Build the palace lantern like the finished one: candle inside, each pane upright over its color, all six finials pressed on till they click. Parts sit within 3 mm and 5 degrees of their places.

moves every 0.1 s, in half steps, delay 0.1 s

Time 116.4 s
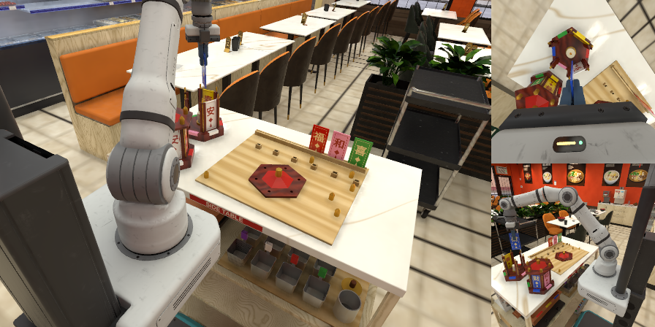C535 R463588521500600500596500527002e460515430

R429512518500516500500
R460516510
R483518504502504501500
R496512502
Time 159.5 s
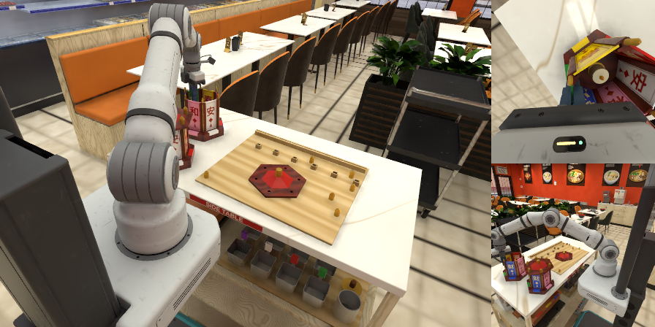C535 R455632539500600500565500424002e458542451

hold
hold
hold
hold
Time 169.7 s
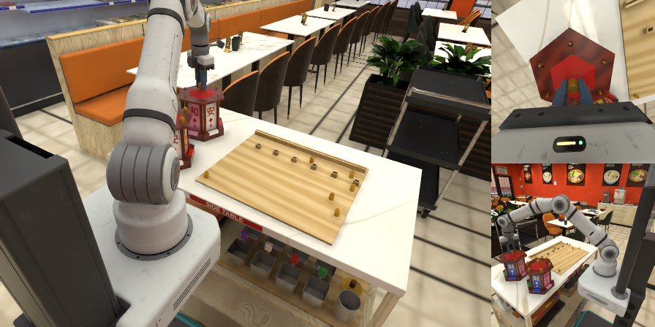C535 R465613526500600500567500425029e462524438

hold
hold
hold
hold
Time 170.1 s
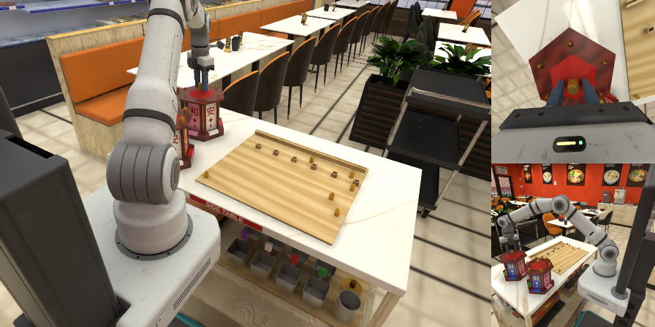C535 R465614526500600500567500425036e462524438

R498480499
R501462496
R508454478
R518458455
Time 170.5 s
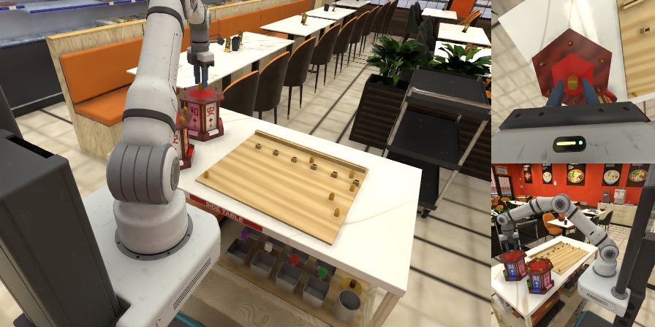C535 R465609526500600500567500425036e462523437

R530480426
R538504401500500500496
R538522390
R533530388
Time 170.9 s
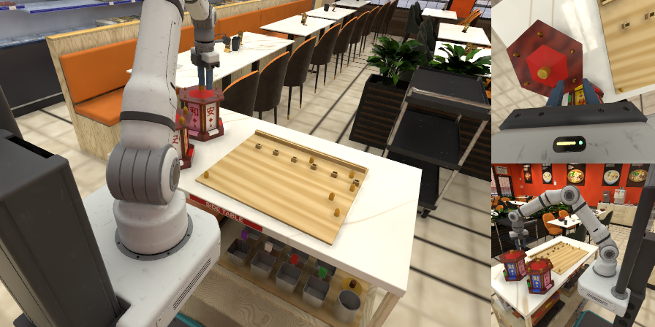C535 R473607505500600500567500425032e465508421

R528538389
R522542389
R516546390
R513550390
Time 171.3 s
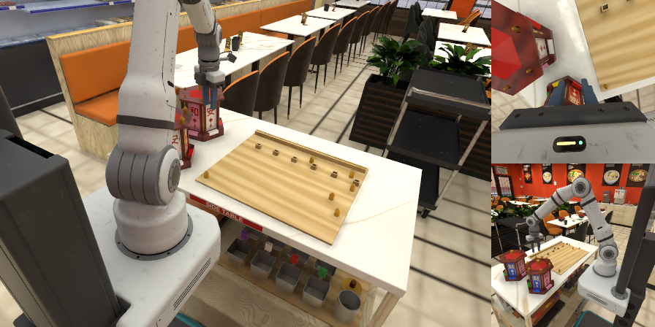C535 R478615484500600501567501425032e467502411

R508554393
R504558395
R497562397
R493566401
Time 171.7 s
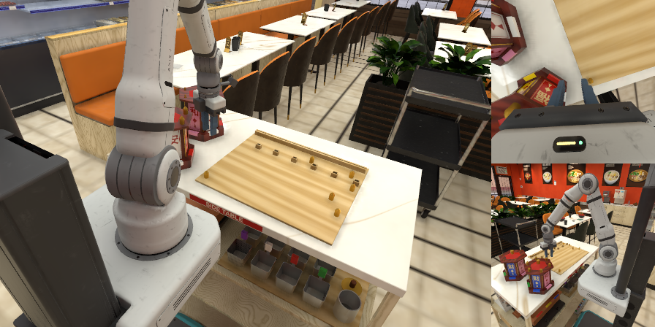C535 R479629458500600500567500425032e468497401

R493568420
R494568437
R496558462
R499542483
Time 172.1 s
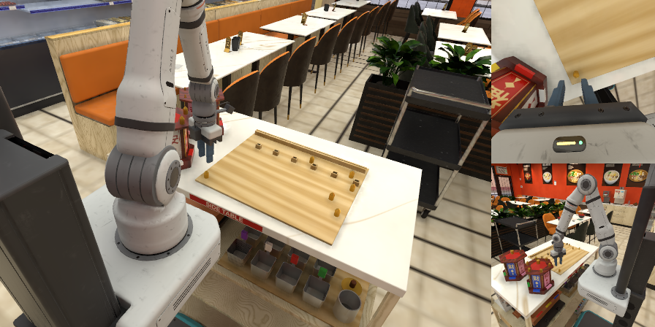C535 R478641445500600500567500425032e469498403

R500522494
hold
hold
hold
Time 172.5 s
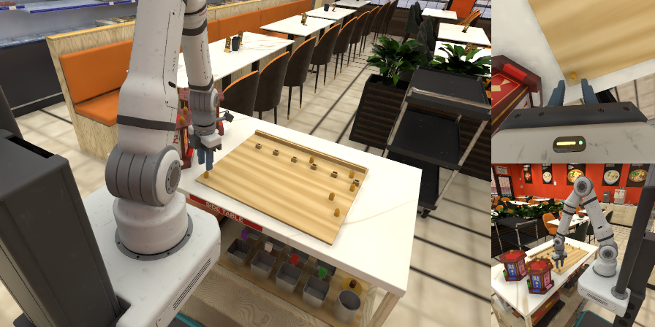C535 R478646444500600500567500425032e470501408

hold
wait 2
R502518501
R504536501
R504540501
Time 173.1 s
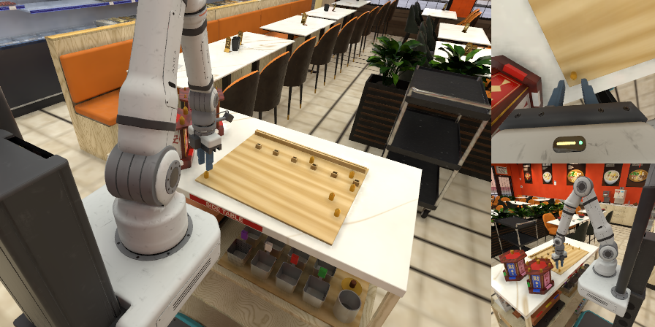C535 R478647444500600500567500425032e470502410

R502532501
R500518500
R500506500
hold
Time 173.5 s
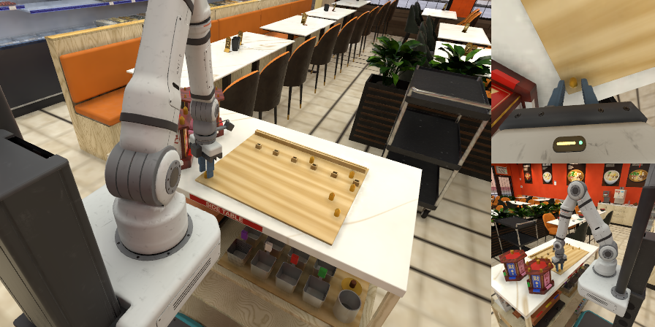C535 R478654444500600500567500425032e472506416

hold
R500500500500500500476
hold
hold
hold
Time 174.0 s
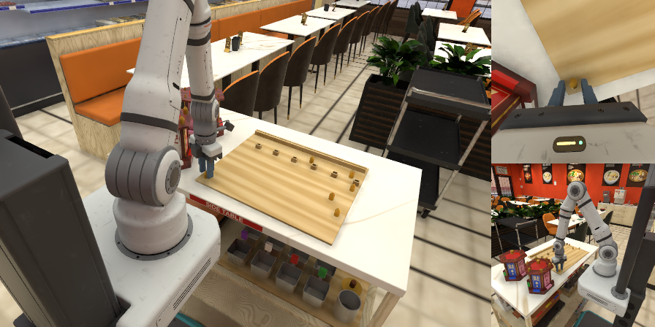C535 R478654444500600500567500425027e472506417

hold
hold
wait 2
R500478500
R500452503
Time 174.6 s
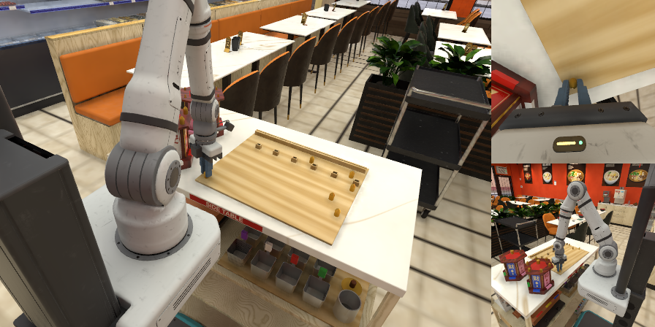C535 R478654444500600500567500425016e472505415

R498424514
R497406531
R493400554
R491404572
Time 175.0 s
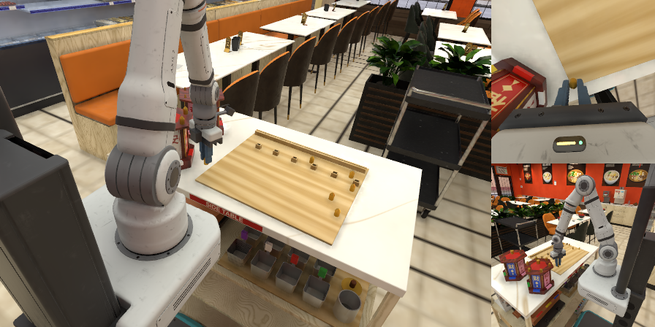C535 R478636449500600500566500425016e468497401

R489414586
R487424595
R483432599
R476438601
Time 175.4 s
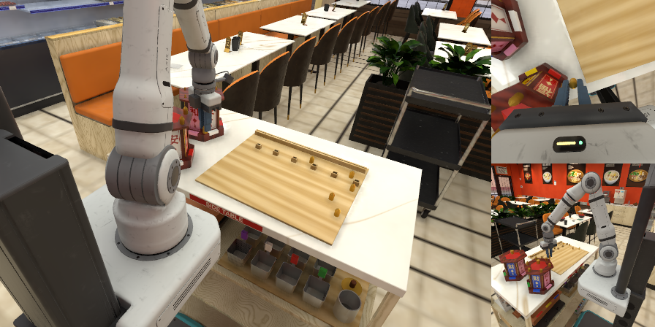C535 R476620465500600500567500425016e465496399

R470444604
R468448607
R464456609
R460464611
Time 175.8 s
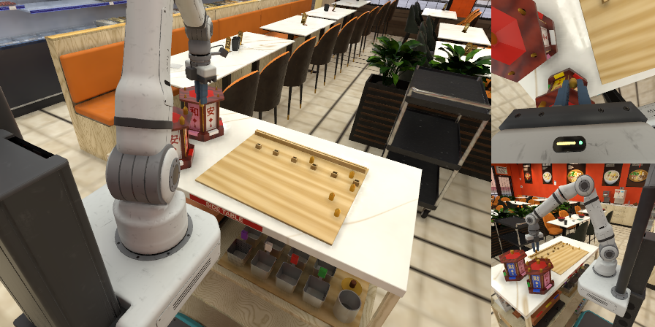C535 R469606491500600499567499425016e463502412

R455474609
R451482608
R445494606
R443504602
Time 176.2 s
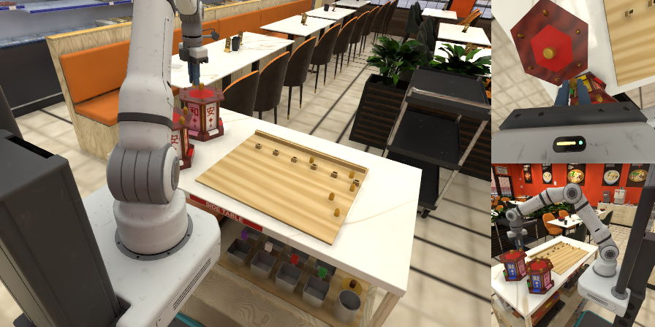C535 R460601511500600499567499425016e460511424

R449512586
R461516567
R476520540
R489520519
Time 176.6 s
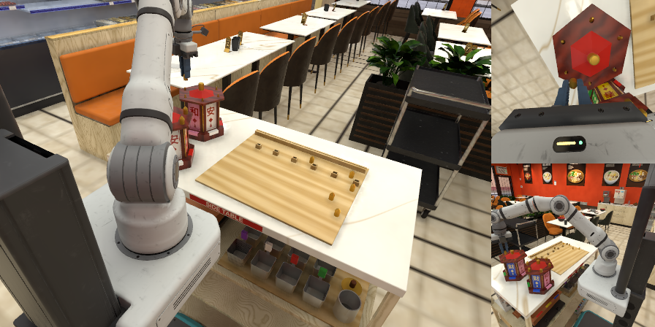C535 R449604531500600499567499425016e455527441

R496512505
R500502500
hold
hold
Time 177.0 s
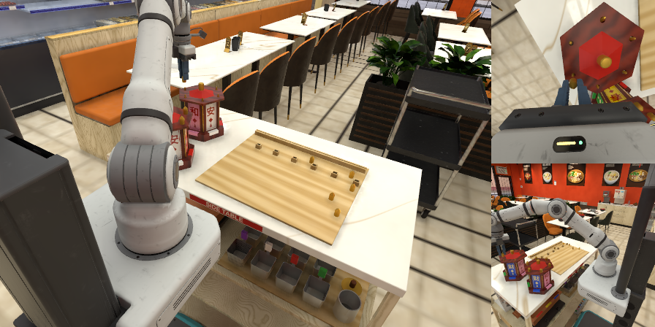C535 R448607532500600500567500425016e454528441

hold
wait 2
R500512500
R500524500
R500528500
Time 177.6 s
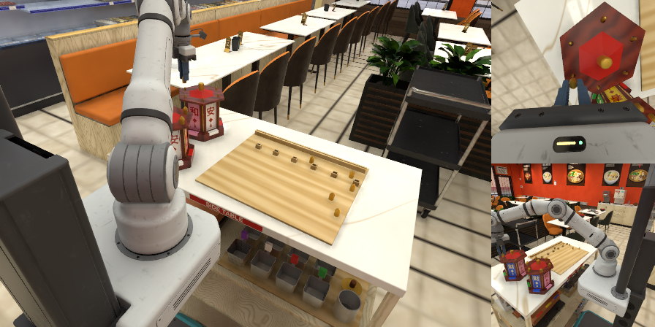C535 R448609532500600500567500425016e454529442

R500524500
R500522500
R500522500
R500522500
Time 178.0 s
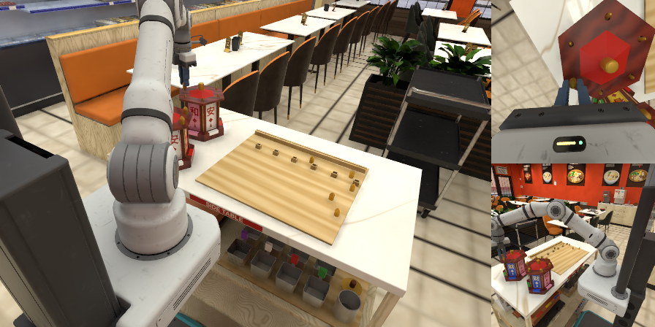C535 R448614532500600500567500425016e454530443

R500520500
R498526499
R500532500
R500532500
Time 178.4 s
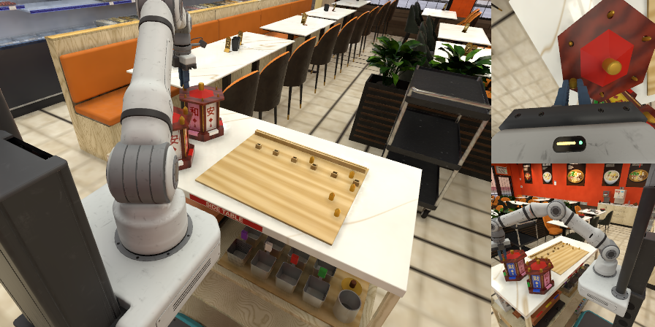C535 R448615533500600501567501425015e454531443

hold
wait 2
R501520498
R501510498
R500500500
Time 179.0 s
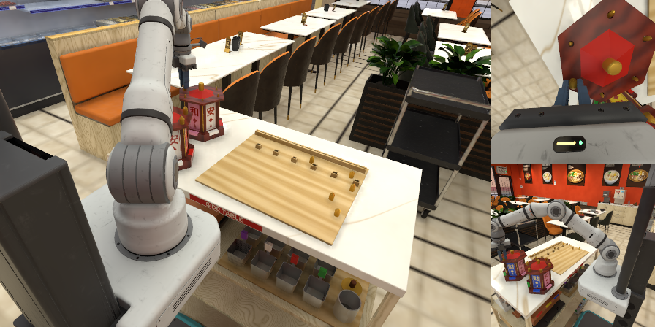C535 R448615532500600501567501425015e454531443

R501492498
R500490497
hold
hold
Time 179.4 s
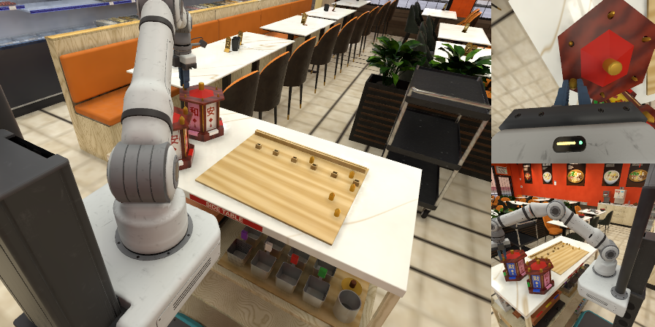C535 R448615533500600500567500425016e454530443

hold
hold
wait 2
R500502500
R500506500
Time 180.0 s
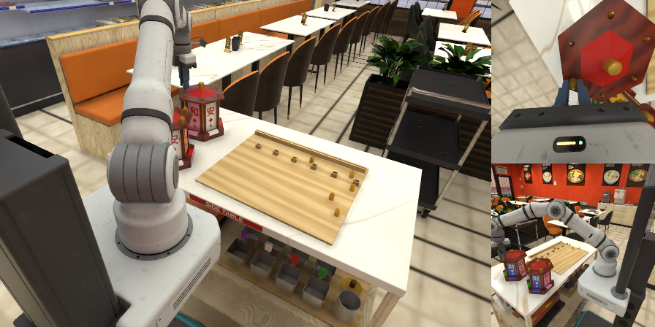C535 R448615533500600500567500425016e454530443

hold
hold
hold
R501500498500500500511
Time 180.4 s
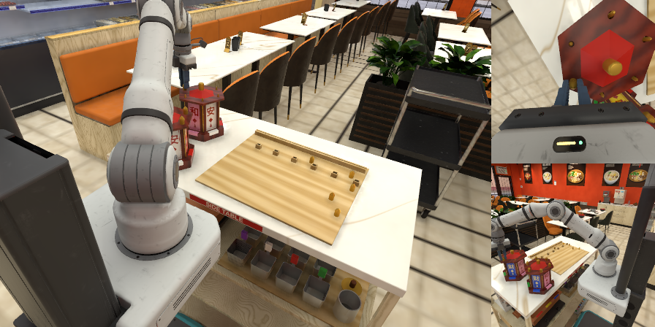C535 R448615533500600500567500425016e454531443

hold
hold
hold
hold
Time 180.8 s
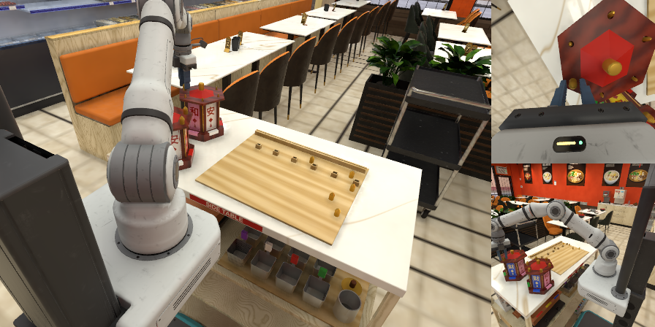C535 R448615533500600500567500425027e454531443

hold
R498498499
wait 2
R500500500
hold
R500496500
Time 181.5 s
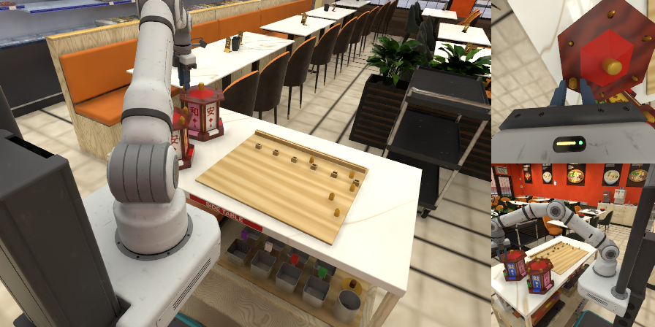C535 R448615532500600500567500425027e454531443

R500480500
R504464498
R520452489500498500500
R542450479500496500500
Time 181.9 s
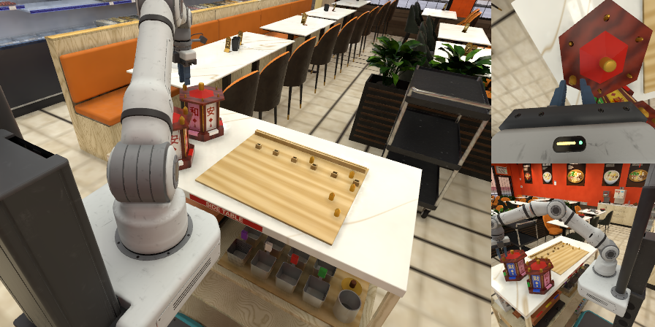C535 R448610532500600500567500426027e455529442

R573460465500492500500
R596474454500488500506
R606488449500488500500
R607496447498488499500
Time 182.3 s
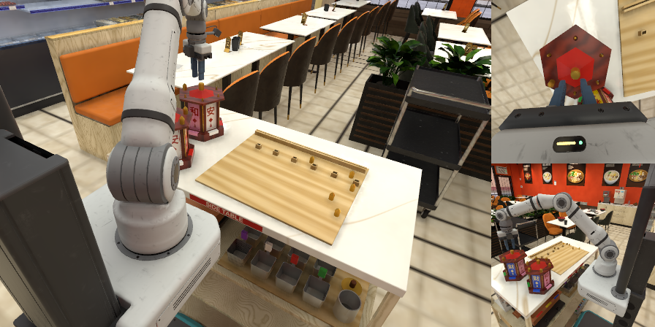C535 R468602523500600500572501431033e464519433

R606506449498486499500
R606512449500486500500
R606516449500488500500
R606520449500488497500
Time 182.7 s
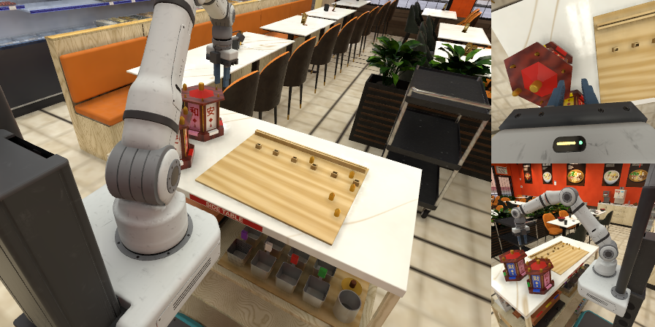C535 R491605512499600500579501439033e473513426

R604526450500488497500
R604530450498488499500
R604532450500488500500
R601534450500488500500
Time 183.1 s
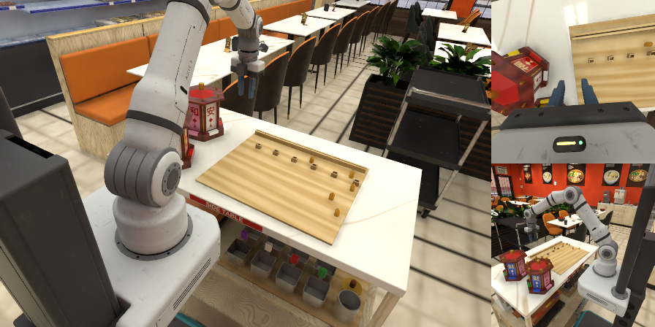C535 R511610502500600500584500445033e481512423

R600538452498488499500
R599542453498488499500
R599546453498488499500
R597548452501488498500
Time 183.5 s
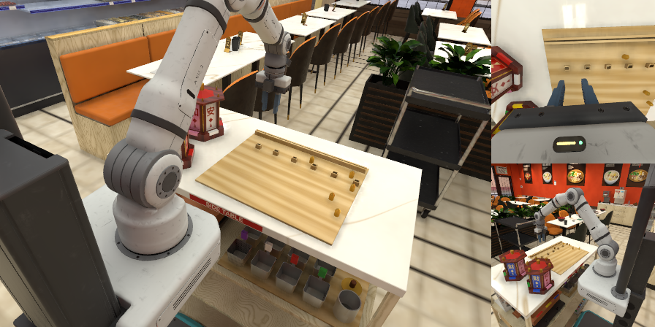C535 R535620491500600500589500454033e494516420

R594554452500488500500
R593556454500488500500
R592560458500490497500
R589562458500490497500
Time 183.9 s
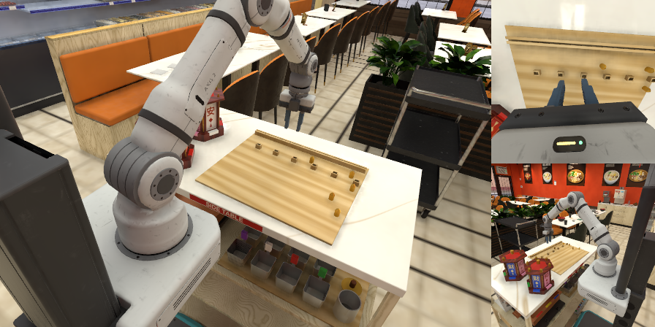C535 R556632481500600500593500462033e507522420

R578558462500490500500
R566550467500492500500
R545538478
R527526487500496497500
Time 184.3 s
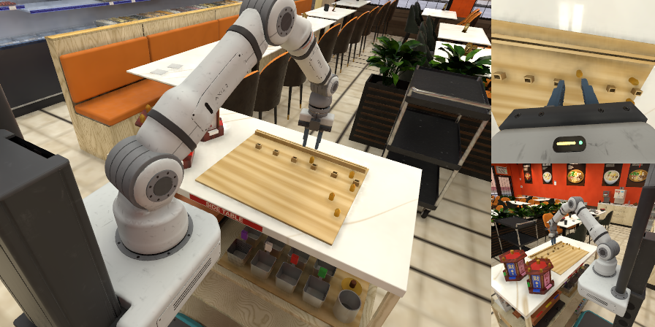C535 R569642475499600500595501467033e515529420

R512514495
R501504498500500500500
hold
R500498500
hold
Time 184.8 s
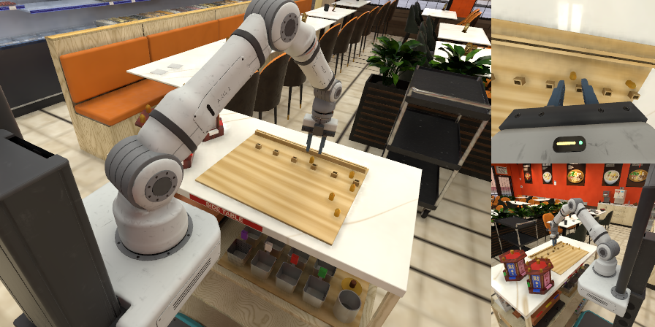C535 R571645474500600500595500468033e518532420

hold
R498500499
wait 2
R500502500
R500518500
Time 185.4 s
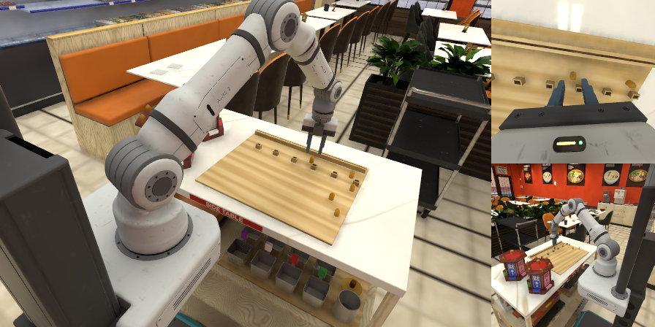C535 R571645473500600500595500468033e518532420

R500536500
R500542500
R500534500
R500518500
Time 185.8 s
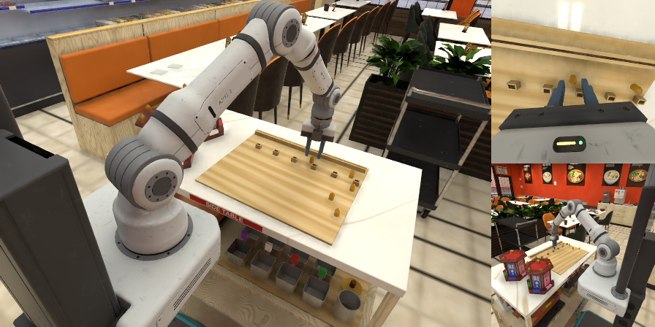C535 R571652473500600500595500468033e520536422

R500504500
hold
hold
R500500500500500500475
hold
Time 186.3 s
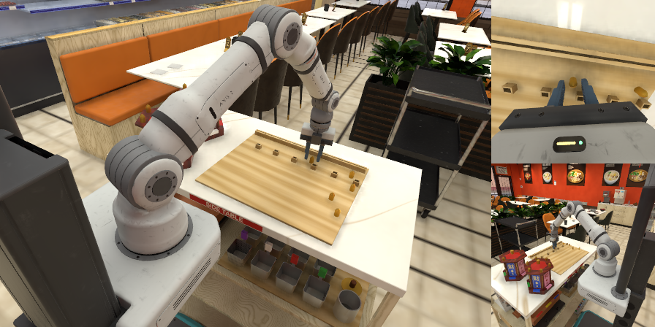C535 R571654473500600500595500468033e520536422

hold
hold
hold
hold
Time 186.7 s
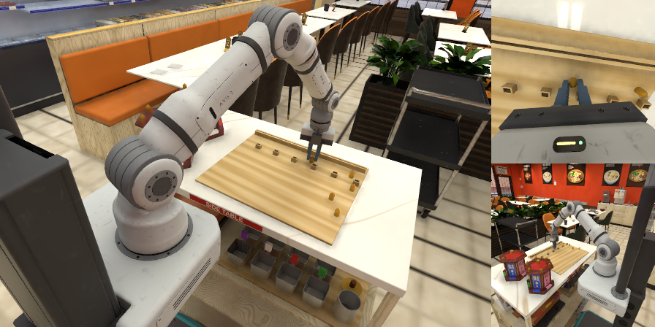C535 R571654474500600500595500468015e520536422

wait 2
R499486502
R492472506
R473458522
R453452542
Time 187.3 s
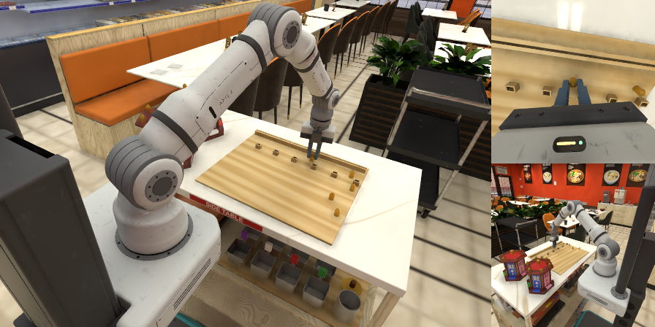C535 R571651474500600500595500468015e519535422

R433448559
R421444569
R416442573
R413442573
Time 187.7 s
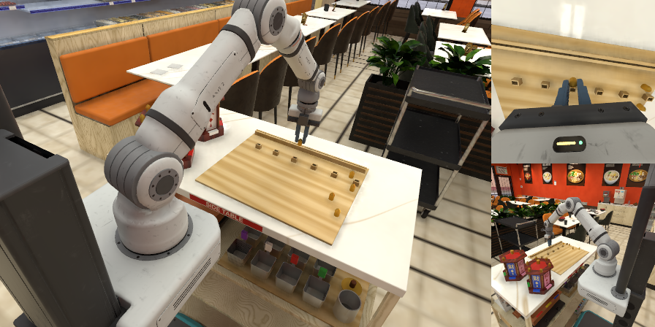C535 R558640486500600500595500468015e510529425

R411446571
R410450570
R406452569
R404452568
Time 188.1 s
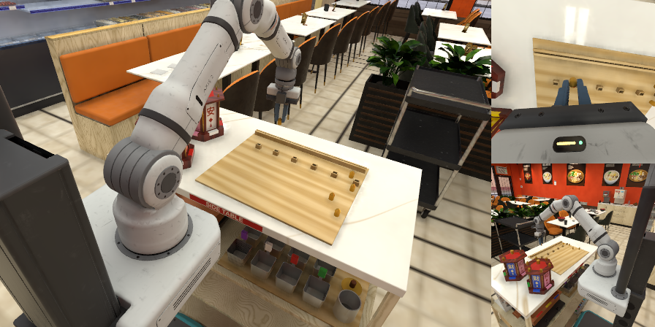C535 R536627503500600500595500468015e495525431

R401454565
R401458562
R401460562
R398460562
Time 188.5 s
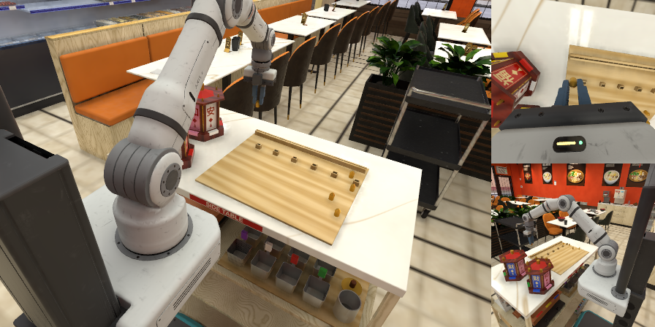C535 R515618517500600500595500468015e484526436

R397462561
R395466557
R393468556
R390470553
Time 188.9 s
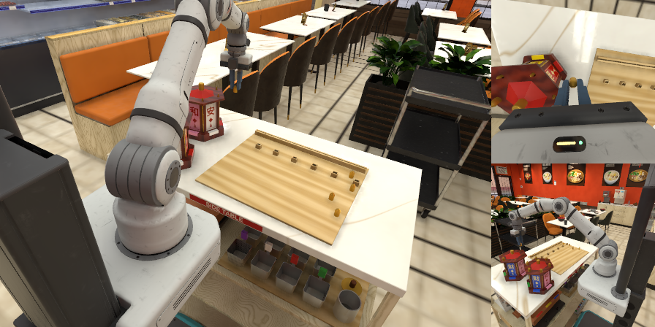C535 R495611529500600500595499468015e476529440

R390474550
R396478547
R411486539
R431494530
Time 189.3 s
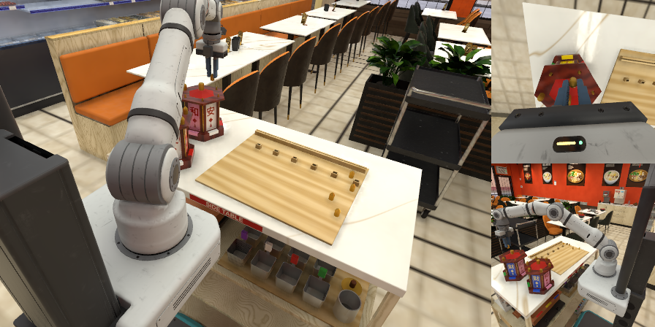C535 R469604541501600500595499468015e463539449

R460504518
R482514508
hold
hold
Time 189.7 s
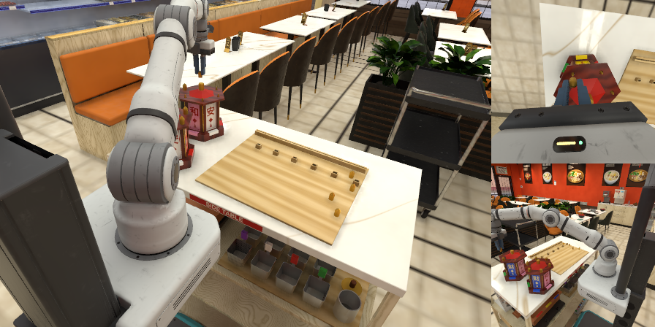C535 R462606544500600500595500468015e461543451

hold
hold
R500500500
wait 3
R500512500
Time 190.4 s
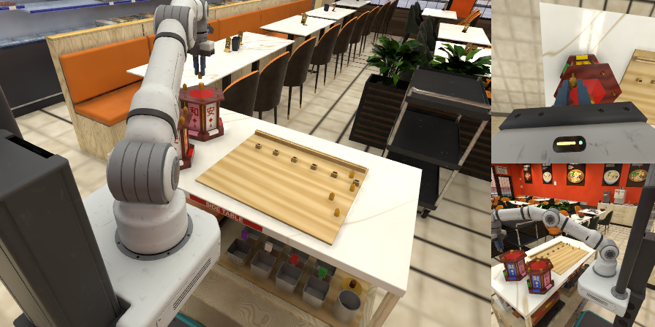C535 R461606544500600500595500468015e461543451

R500524500
R500530500
R500526500
R500522500
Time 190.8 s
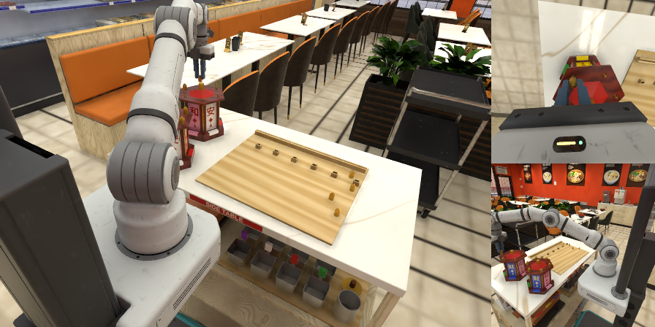C535 R461611544500600500595500468015e461544451

R500522500
R500522500
R500522500
R500528497
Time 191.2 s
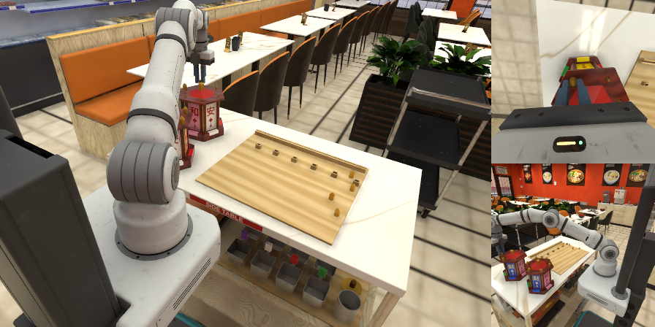C535 R461614544500600500595500468015e461545452

R500536500
R500538500
hold
hold
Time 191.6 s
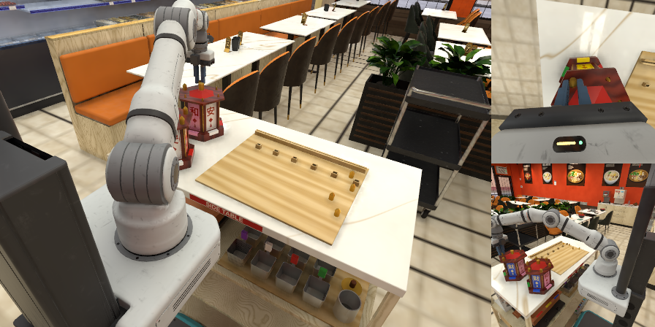C535 R461615544500600502595500468016e461544452

hold
R500522500
R500510500
R500500500
R501492498
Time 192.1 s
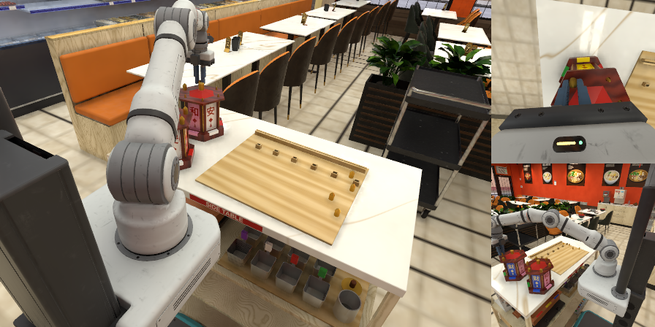C535 R461615544500600501595500468015e461544452

hold
R501492498
hold
hold
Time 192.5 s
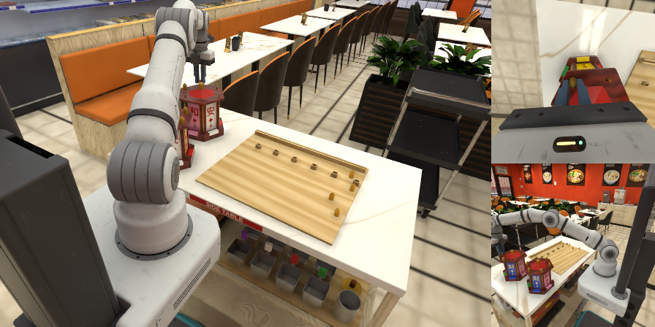C535 R462615544500600500595500468015e461544452

hold
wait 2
R498500499
R498504499
hold
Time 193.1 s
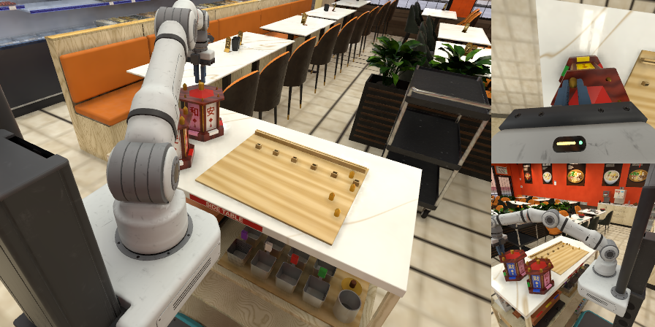C535 R461615544500600500595500468015e461544452

hold
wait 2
R500500500500500500511
hold
hold
